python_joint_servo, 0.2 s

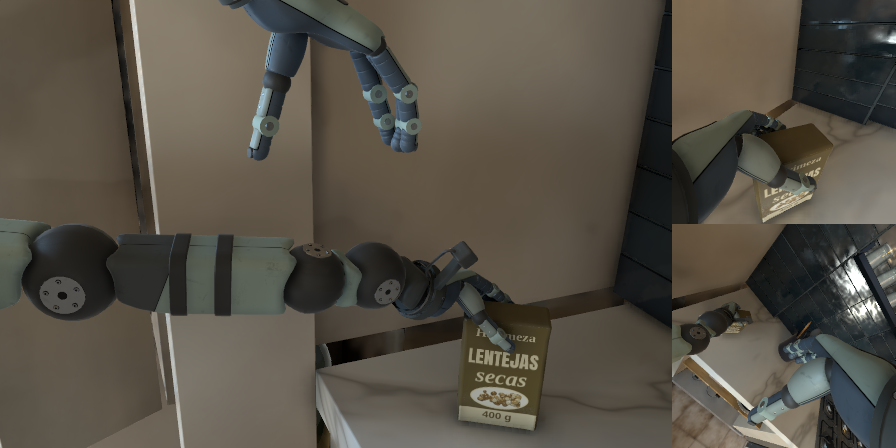R joints 156 -6 42 61 56 -49 -20, 552 -38 272, 0 0 -100, 100 0 0, 81, tips 13 -10 103, 18 89 104, 3 90 105, -11 90 102. L joints 90 -14 -3 12 21 -19 73, 824 106 -15, 66 -42 -62, -54 -84 -1, 74, tips 13 3 104, 17 -83 105, 3 -84 105, -11 -84 102. Torso joints 753. Camera 407 -459 392, 31 87 -38, 94 -34 0
right.servo_j([2.721, -0.100, 0.726, 1.071, 0.973, -0.848, -0.355])
right.gripper.move(0.081)
right.move_thumb(0.013, -0.010, 0.103)
right.move_index(0.018, 0.089, 0.104)
right.move_middle(0.003, 0.090, 0.105)
right.move_ring(-0.011, 0.090, 0.102)
left.servo_j([1.568, -0.238, -0.053, 0.213, 0.366, -0.325, 1.266])
left.gripper.move(0.074)
left.move_thumb(0.013, 0.003, 0.104)
left.move_index(0.017, -0.083, 0.105)
left.move_middle(0.003, -0.084, 0.105)
left.move_ring(-0.011, -0.084, 0.102)
torso.move(0.753)

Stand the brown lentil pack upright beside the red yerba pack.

left.servo_j([1.568, -0.238, -0.057, 0.213, 0.364, -0.326, 1.270])
left.gripper.move(0.064)
left.move_thumb(0.013, -0.003, 0.104)
left.move_index(0.017, -0.078, 0.105)
left.move_middle(0.003, -0.078, 0.105)
left.move_ring(-0.011, -0.079, 0.102)
